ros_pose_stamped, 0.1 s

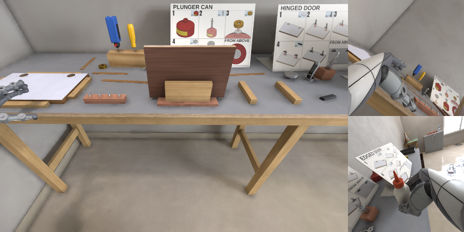R 673 -629 134, 78 -1 -63, -3 -100 -1, 37, tips 14 22 134, 25 74 135, 7 76 135, -11 69 131. L 448 497 75, 71 -71 -3, -65 -64 -40, 104, tips 9 10 133, 25 -112 135, 7 -112 135, -11 -112 131. Base. Camera 137 10 332, 75 10 -65, 13 -99 0
right_pose: {position: {x: 0.6725, y: -0.6288, z: 0.1338}, orientation: {x: 0.903, y: -0.014, z: 0.430, w: 0.000}}
right_gripper: {position: 0.0366}
right_thumb: {thumb_x: 0.0139, thumb_y: 0.0220, thumb_z: 0.1341}
right_index: {index_x: 0.0250, index_y: 0.0740, index_z: 0.1353}
right_middle: {middle_x: 0.0070, middle_y: 0.0757, middle_z: 0.1354}
right_ring: {ring_x: -0.0114, ring_y: 0.0691, ring_z: 0.1313}
left_pose: {position: {x: 0.4485, y: 0.4974, z: 0.0753}, orientation: {x: 0.592, y: -0.402, z: 0.686, w: 0.130}}
left_gripper: {position: 0.1037}
left_thumb: {thumb_x: 0.0088, thumb_y: 0.0096, thumb_z: 0.1332}
left_index: {index_x: 0.0249, index_y: -0.1120, index_z: 0.1350}
left_middle: {middle_x: 0.0065, middle_y: -0.1121, middle_z: 0.1353}
left_ring: {ring_x: -0.0114, ring_y: -0.1125, ring_z: 0.1313}
base: {forward: 0.0000, left: 0.0000, turn_left: 0.000}

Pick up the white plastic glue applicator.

right_pose: {position: {x: 0.6728, y: -0.6010, z: 0.1588}, orientation: {x: 0.885, y: -0.024, z: 0.463, w: -0.041}}
right_gripper: {position: 0.0218}
right_thumb: {thumb_x: 0.0169, thumb_y: 0.0540, thumb_z: 0.1241}
right_index: {index_x: 0.0226, index_y: 0.0564, index_z: 0.1303}
right_middle: {middle_x: 0.0066, middle_y: 0.0656, middle_z: 0.1322}
right_ring: {ring_x: -0.0111, ring_y: 0.0663, ring_z: 0.1305}
left_pose: {position: {x: 0.4481, y: 0.4978, z: 0.0752}, orientation: {x: 0.592, y: -0.402, z: 0.686, w: 0.130}}
left_gripper: {position: 0.0888}
left_thumb: {thumb_x: 0.0108, thumb_y: -0.0004, thumb_z: 0.1332}
left_index: {index_x: 0.0249, index_y: -0.1020, index_z: 0.1350}
left_middle: {middle_x: 0.0065, middle_y: -0.1022, middle_z: 0.1353}
left_ring: {ring_x: -0.0114, ring_y: -0.1025, ring_z: 0.1313}
base: {forward: 0.0000, left: -0.0001, turn_left: 0.000}
